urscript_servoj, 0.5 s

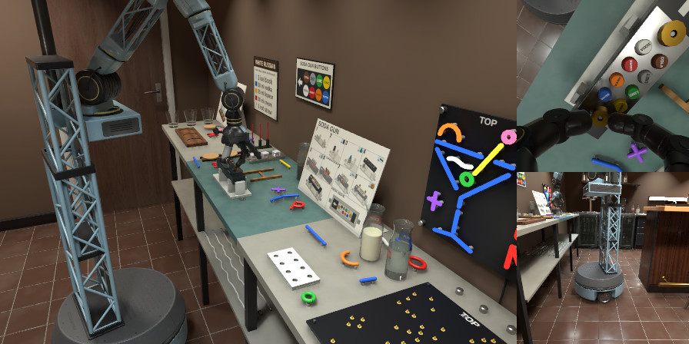R joints 46 36 3 123 -4 21 -61, 450 -371 1009, 1 0 -100, 94 35 1, 16, tips 0 -24 158, 30 124 157, 0 15 160, -30 124 157. Torso joints 681. Base. Camera -292 -1567 1554, 54 75 -37, 81 -58 0
servoj([0.8075, 0.6280, 0.0528, 2.1428, -0.0714, 0.3632, -1.0568])
rq_move(228)
set_thumb([0.000, -0.024, 0.158])
set_index([0.030, 0.124, 0.157])
set_middle([0.000, 0.015, 0.160])
set_ring([-0.030, 0.124, 0.157])
set_torso([0.681])
set_base([0.000, 0.000, 0.0000])

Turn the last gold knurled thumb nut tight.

servoj([0.6294, 0.6348, -0.1626, 2.1419, 0.2853, 0.3733, -0.4536])
rq_move(255)
set_thumb([0.000, -0.018, 0.156])
set_index([0.030, 0.116, 0.164])
set_middle([0.000, 0.009, 0.157])
set_ring([-0.030, 0.117, 0.163])
set_base([0.000, 0.000, 0.0002])
